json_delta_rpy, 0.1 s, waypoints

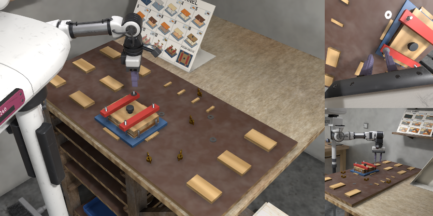R 690 -124 1003, 0 0 -100, -95 -32 0, 32. Base. Camera -378 -644 1837, 72 28 -63, 36 -93 0

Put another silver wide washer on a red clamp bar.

{"arm": {"position": {"x": -5.4, "y": -30.0, "z": 4.0}, "rotation": {"roll": -0.2, "pitch": 0.5, "yaw": 7.5}, "grip": 0.38}, "base": {"forward": -0.3, "left": 0.1, "turn_left": 0.0}}
